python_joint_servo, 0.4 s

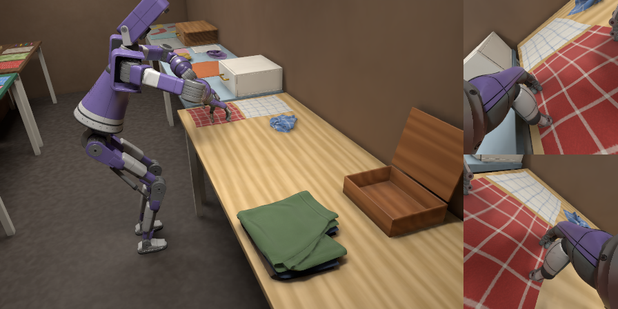R joints 105 42 -103 118 30 -72 91, 496 -101 15, 0 0 -100, 100 0 0, 64, tips 15 7 124, 21 86 126, 4 86 125, -13 87 122. L joints 104 46 -103 118 30 -70 89, 498 119 15, 0 0 -100, -100 0 0, 64, tips 15 -7 124, 21 -86 125, 4 -87 125, -13 -87 121. Torso joints 383. Base. Camera 44 -1892 820, 24 84 -49, 95 -30 -5
right.servo_j([1.831, 0.736, -1.802, 2.052, 0.528, -1.259, 1.588])
right.gripper.move(0.064)
right.move_thumb(0.015, 0.007, 0.124)
right.move_index(0.021, 0.086, 0.126)
right.move_middle(0.004, 0.086, 0.125)
right.move_ring(-0.013, 0.087, 0.122)
left.servo_j([1.823, 0.795, -1.795, 2.062, 0.518, -1.219, 1.550])
left.gripper.move(0.064)
left.move_thumb(0.015, -0.007, 0.124)
left.move_index(0.021, -0.086, 0.125)
left.move_middle(0.004, -0.087, 0.125)
left.move_ring(-0.013, -0.087, 0.121)
torso.move(0.383)
base.move(0.000, 0.000, 0.000)

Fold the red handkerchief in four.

right.servo_j([1.826, 0.736, -1.804, 2.047, 0.525, -1.255, 1.588])
right.gripper.move(0.058)
right.move_thumb(0.015, 0.012, 0.124)
right.move_index(0.021, 0.081, 0.126)
right.move_middle(0.004, 0.083, 0.125)
right.move_ring(-0.013, 0.083, 0.122)
left.servo_j([1.817, 0.792, -1.796, 2.058, 0.516, -1.217, 1.551])
left.gripper.move(0.057)
left.move_thumb(0.015, -0.012, 0.124)
left.move_index(0.021, -0.082, 0.125)
left.move_middle(0.004, -0.081, 0.125)
left.move_ring(-0.013, -0.083, 0.121)
